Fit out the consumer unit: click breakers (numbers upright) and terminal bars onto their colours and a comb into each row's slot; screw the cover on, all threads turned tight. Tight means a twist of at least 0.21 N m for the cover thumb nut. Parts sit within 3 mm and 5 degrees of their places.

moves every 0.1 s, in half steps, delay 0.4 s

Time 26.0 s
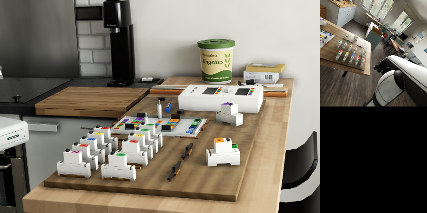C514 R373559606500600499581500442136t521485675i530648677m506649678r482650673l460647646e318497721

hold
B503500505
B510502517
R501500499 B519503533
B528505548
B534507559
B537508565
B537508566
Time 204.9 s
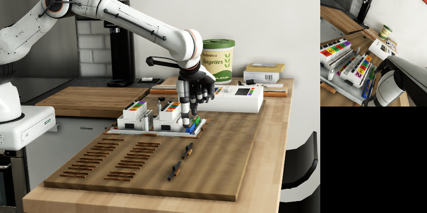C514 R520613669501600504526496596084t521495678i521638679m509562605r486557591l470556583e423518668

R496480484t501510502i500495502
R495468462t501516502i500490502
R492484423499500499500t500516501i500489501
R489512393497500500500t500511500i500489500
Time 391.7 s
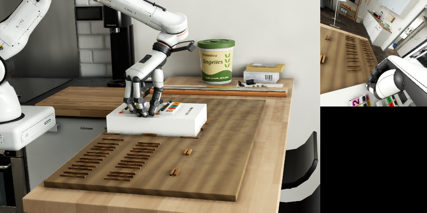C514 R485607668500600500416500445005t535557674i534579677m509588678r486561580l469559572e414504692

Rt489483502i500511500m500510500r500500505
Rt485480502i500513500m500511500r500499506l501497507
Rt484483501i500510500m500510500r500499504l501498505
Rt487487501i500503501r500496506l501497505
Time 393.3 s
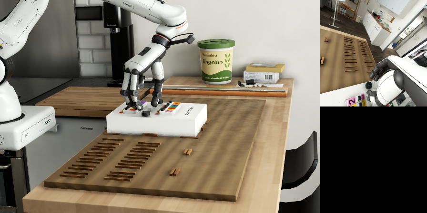C514 R484599670500600500416500446043t520534676i533597678m509599678r486557593l470555584e412502692

R473448506499500501500
R484472501
hold
hold
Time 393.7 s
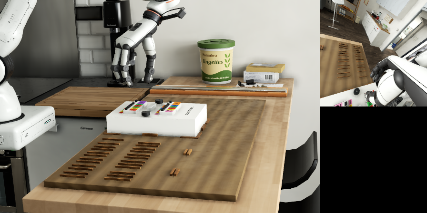C514 R477580672501600500416501446050t521531677i533601678m509602678r486557594l470555584e402495693

hold
R497498500
hold
R496498498
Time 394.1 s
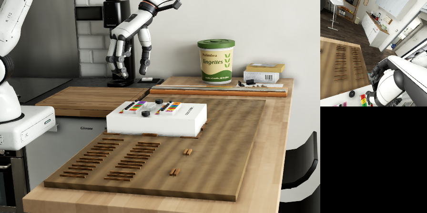C514 R475575673500600500416500446050t521531677i533601678m509602678r486557594l470555584e398493693

hold
hold
hold
hold
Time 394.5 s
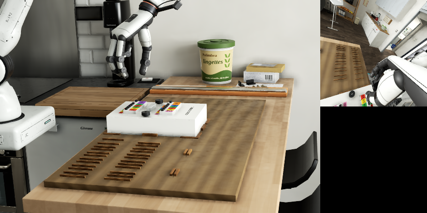C514 R474575673500600500416500446050t521531677i533601678m509602678r486557594l470555584e398493693

hold
hold
hold
hold
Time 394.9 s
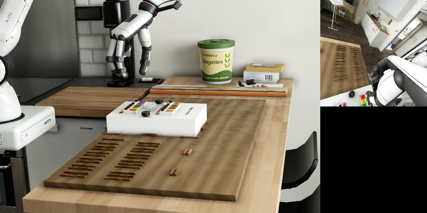C514 R474575673500600500416500446050t521531677i533601678m509602678r486557594l470555584e398493693

done
